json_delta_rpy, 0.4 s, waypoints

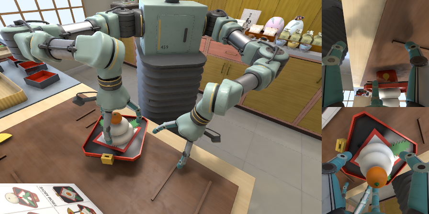R 438 -275 134, 0 0 -100, -93 37 0, 121, tips 0 -68 147, 60 34 147, -59 34 147. L 487 -84 57, -19 -31 -93, 98 -7 -18, 142, tips 0 82 147, 71 -41 147, -71 -41 147. Base. Camera 825 -236 515, -75 20 -63, 22 97 5

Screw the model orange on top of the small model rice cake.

{"right": {"position": {"x": -0.9, "y": -3.9, "z": 0.0}, "rotation": {"roll": 0.1, "pitch": 0.0, "yaw": 0.2}, "thumb": {"thumb_x": 0.0, "thumb_y": 0.2, "thumb_z": 0.3}, "index": {"index_x": -0.2, "index_y": -0.2, "index_z": 0.0}, "middle": {"middle_x": 0.4, "middle_y": -0.3, "middle_z": -0.2}}, "left": {"position": {"x": -0.9, "y": -0.3, "z": 0.2}, "rotation": {"roll": 0.0, "pitch": 0.1, "yaw": 0.6}, "thumb": {"thumb_x": 0.0, "thumb_y": 0.1, "thumb_z": -0.1}, "middle": {"middle_x": -0.3, "middle_y": 0.0, "middle_z": -0.2}}, "base": {"forward": 0.1, "left": 0.0, "turn_left": 0.0}}
